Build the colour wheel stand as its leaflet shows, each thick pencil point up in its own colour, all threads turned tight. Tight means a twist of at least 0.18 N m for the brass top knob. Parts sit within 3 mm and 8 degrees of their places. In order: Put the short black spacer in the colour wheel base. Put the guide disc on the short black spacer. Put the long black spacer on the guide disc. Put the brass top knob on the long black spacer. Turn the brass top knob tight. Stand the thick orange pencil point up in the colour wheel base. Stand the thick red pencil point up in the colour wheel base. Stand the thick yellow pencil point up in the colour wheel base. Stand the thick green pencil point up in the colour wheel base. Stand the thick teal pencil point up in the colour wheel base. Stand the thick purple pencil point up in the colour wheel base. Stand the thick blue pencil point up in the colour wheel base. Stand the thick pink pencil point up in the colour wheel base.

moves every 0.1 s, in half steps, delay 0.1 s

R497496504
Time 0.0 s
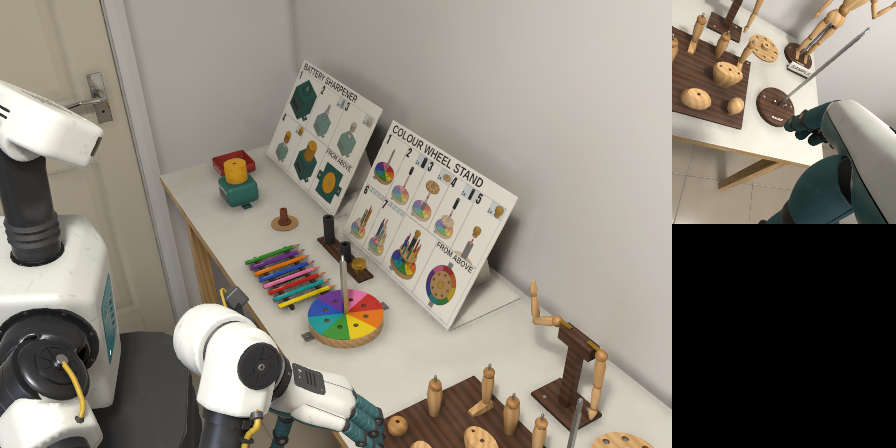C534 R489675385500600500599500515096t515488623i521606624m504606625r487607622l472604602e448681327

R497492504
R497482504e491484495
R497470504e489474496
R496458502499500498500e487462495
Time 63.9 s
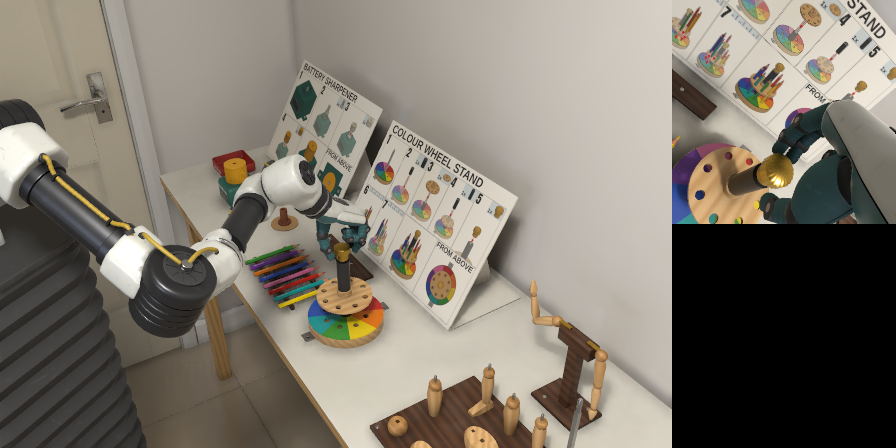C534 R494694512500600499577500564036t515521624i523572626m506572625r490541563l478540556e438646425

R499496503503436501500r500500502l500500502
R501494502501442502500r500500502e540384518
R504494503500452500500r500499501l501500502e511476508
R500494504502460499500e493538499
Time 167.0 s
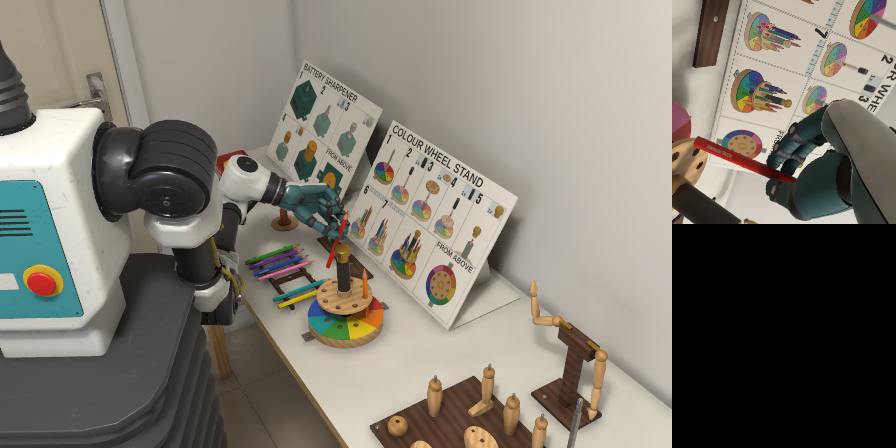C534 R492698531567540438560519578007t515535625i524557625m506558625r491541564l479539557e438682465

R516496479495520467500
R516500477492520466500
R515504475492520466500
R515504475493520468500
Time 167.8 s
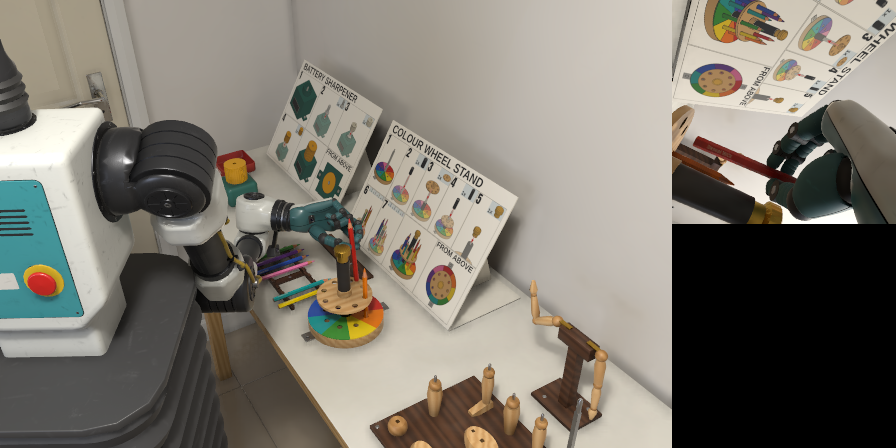C534 R499699522558506419581494558007t515535625i524557625m506558625r491541564l479539557e445680470

R501508493499504494500
hold
hold
hold
R500502500502500495500
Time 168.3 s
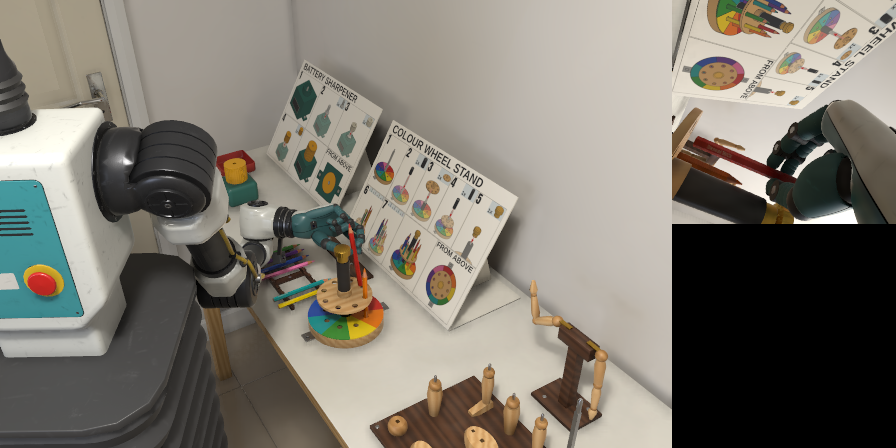C534 R499701521557503418582491556007t515535625i524557625m506558625r491541564l479539557e446679472

R503506501505500491500
R502506499503500492500
R499504498
R497502499
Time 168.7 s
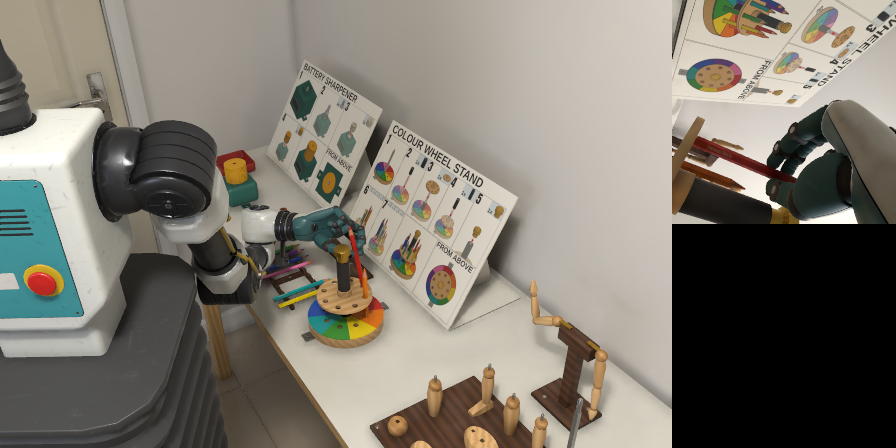C534 R500702522557502418582487556007t515535625i524557625m506558625r491541564l479539557e447679474

R494498501
R494498501
R494498501
R494498501
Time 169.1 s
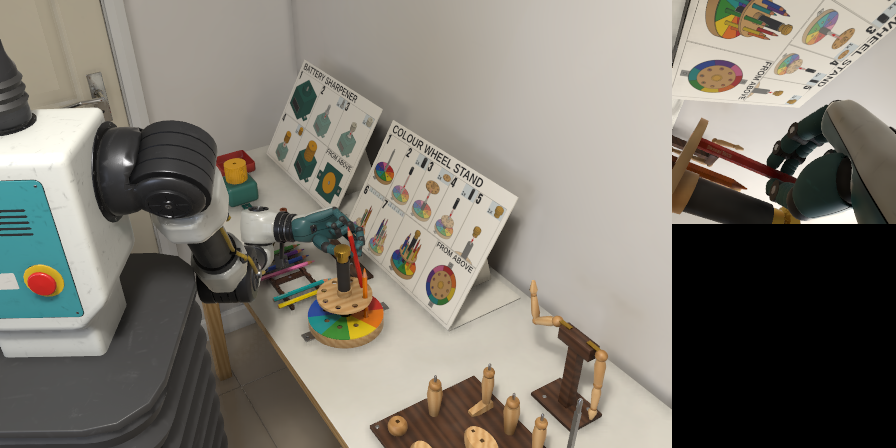C534 R499703522557502418582487556007t515535625i524557625m506558625r491541564l479539557e446678474

R494498501
R499498498503500501500
R502500495504500505500
R508500489509500509500
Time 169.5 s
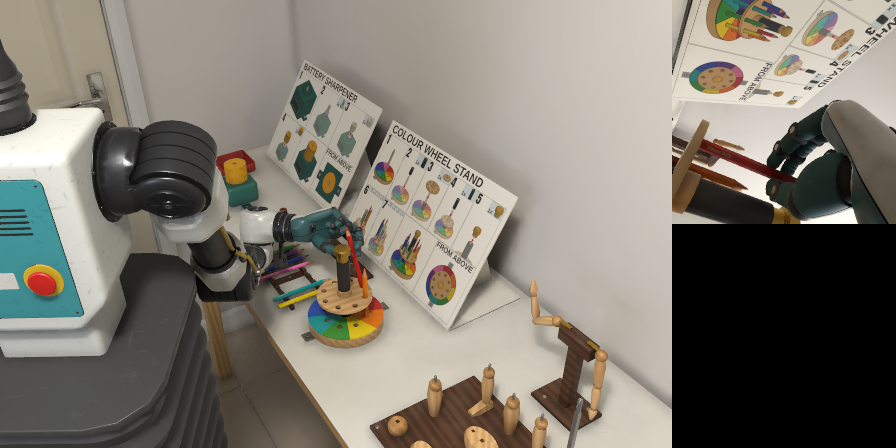C534 R499703522557503418582487556007t515535625i524557625m506558625r491541564l479539557e446678475

R512498488511500514500
R515498486515500517500
R514498487515500517500
R508502489511500513500
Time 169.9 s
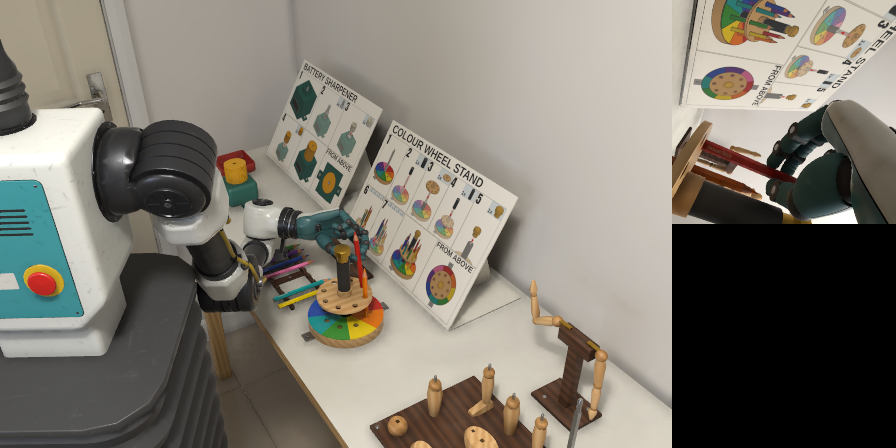C534 R502704520556516418583490555007t515535625i524557625m506558625r491541564l479539557e447680471

R504504494506500508500
R500512496505500506500
R499516498
R499522498
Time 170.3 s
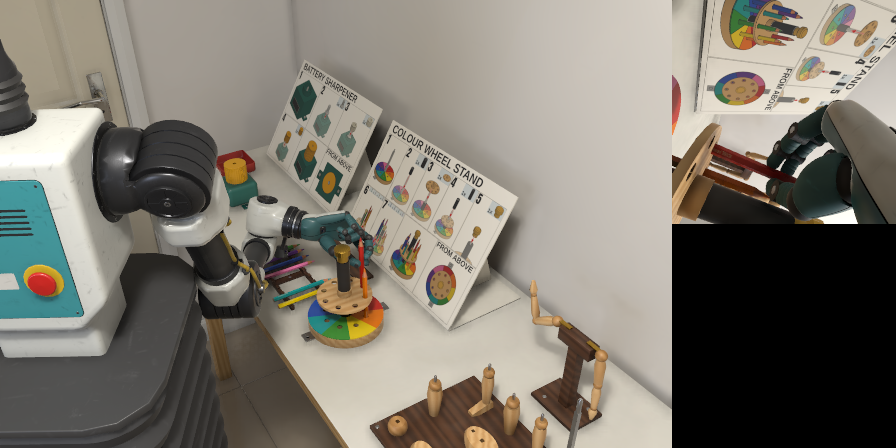C534 R503707519554523419584493554007t515535625i524557625m506558625r491541564l479539557e448681468

R498526501
R497524499501500502500
R497518499
R499512498
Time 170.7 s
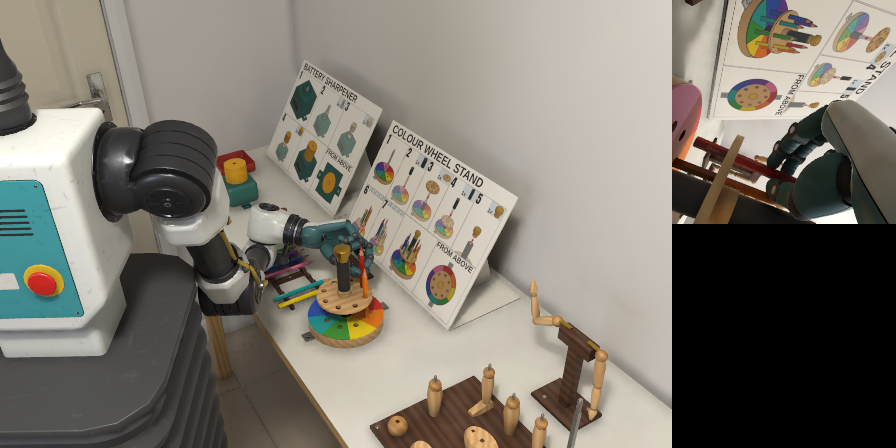C534 R503712519554524419584493554007t515535625i524557625m506558625r491541564l479539557e447681469

R499506498
hold
R497498499
hold
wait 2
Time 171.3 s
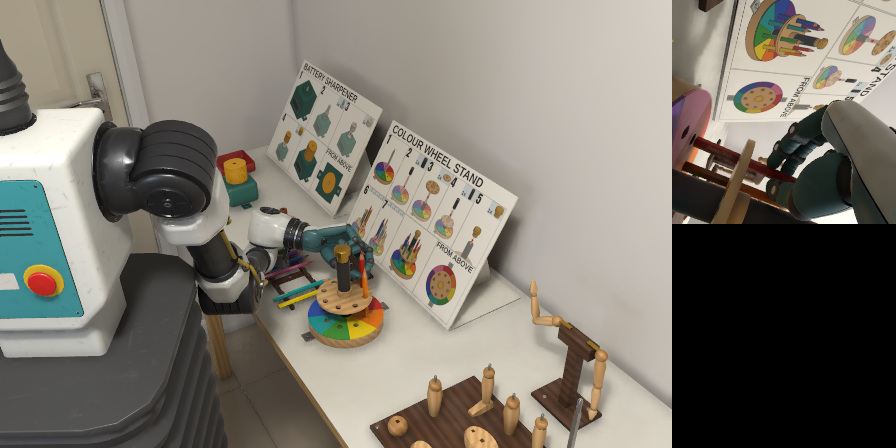C534 R503714519554524419584494554007t515535625i524557625m506558625r491541564l479539557e447681470

R497498499
R497498499499498498500
R497500499
R497504499
R497506499
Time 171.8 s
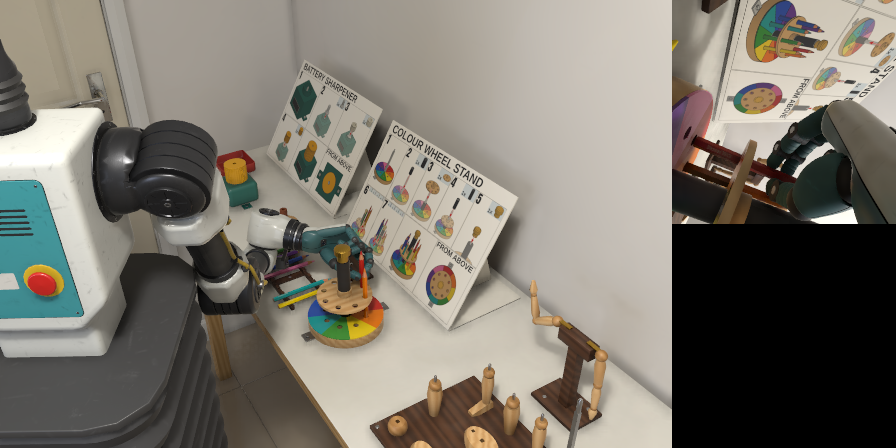C534 R503715519555523420583493555007t515535625i524557625m506558625r491541564l479539557e447681469

R499506498
R499500498
R499492498
R497490499
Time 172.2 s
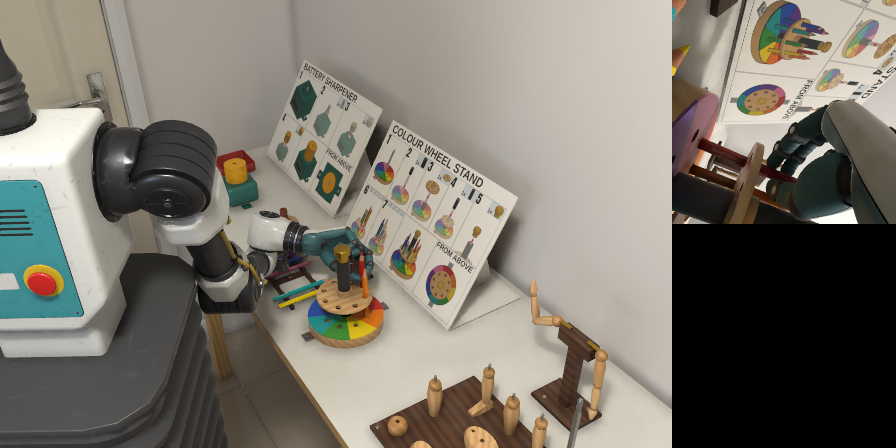C534 R503716519555523420583493555007t514536624i524557625m506558625r491541564l479539557e447681470

hold
hold
R499502498
R499508498
R499510498
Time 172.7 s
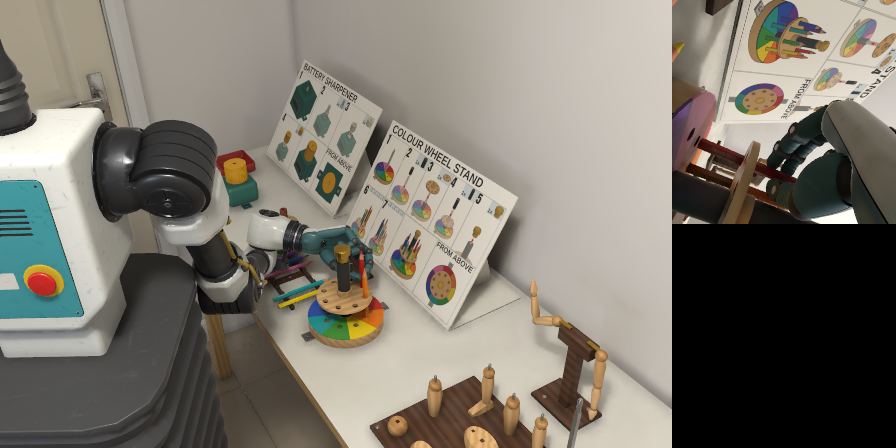C534 R503715519555523420583493555007t514536624i524557625m506558625r491541564l479539557e447681470

R498510501t501502500i500499500r500500499
Rt501501500i500499500r500500499
Rt500499500i500501500m500501500r500500501
Rt500497500i500504500m500504500r500500501
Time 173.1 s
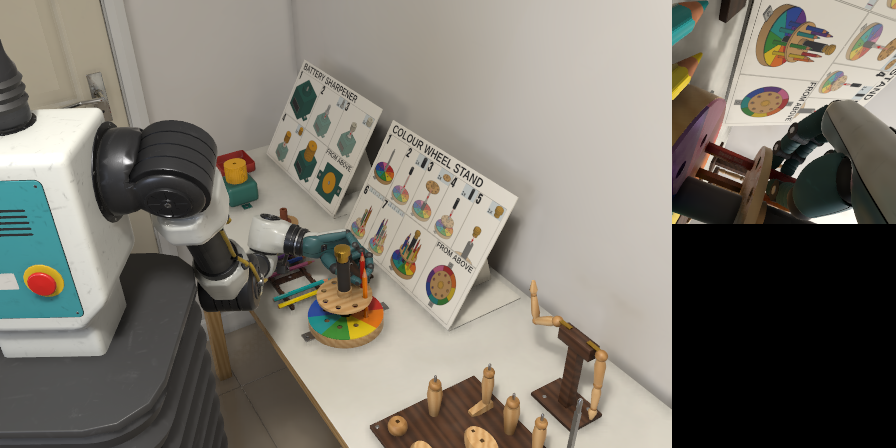C534 R503718519555523420583493555007t514535625i524557625m506558625r491540563l479539557e447680471

hold
Rm500502500
Rr500500501l500500501
Rl500500502
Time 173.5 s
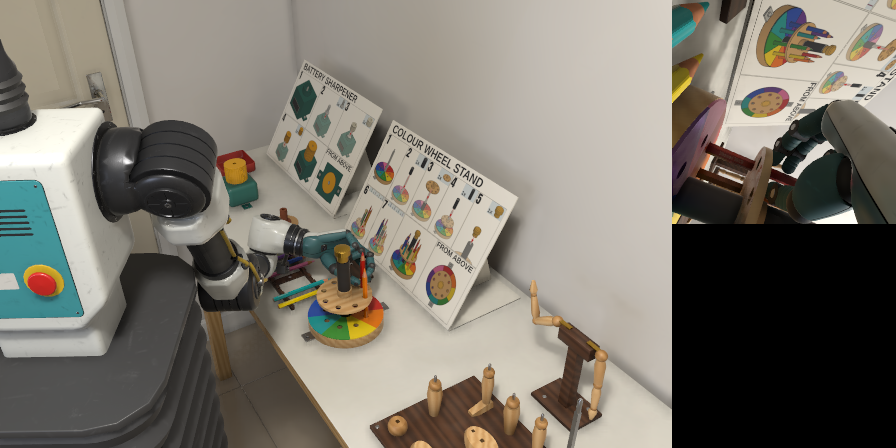C534 R503718519555523420583493555013t514532625i524560625m506561625r491540564l479539557e447680471

R496492497498500501500t501499500i500502500m500501500
R496480497r499500501
R495470498497500504500
R495466498497500504500
R494468496497500504500
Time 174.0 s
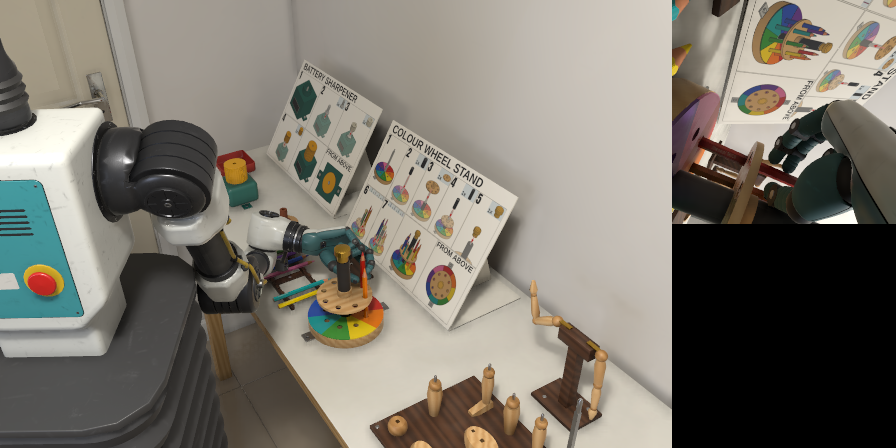C534 R502715519555523420583495555016t515532625i524562625m506562625r490540566l479539559e447681470

R494468496497500504500
R494468496495500504500
R494466496t499498500
R499474494496500502500
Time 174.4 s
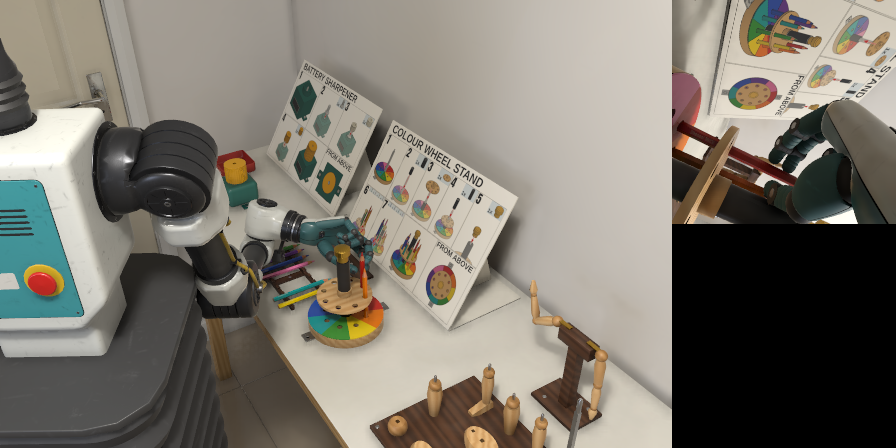C534 R502709519554523419583499555014t516533624i524562625m506562625r490540566l479539559e447682468

R510484489t498496500
R520492482
R523496478t498495500
R519498480t499501501i500495500m500495500
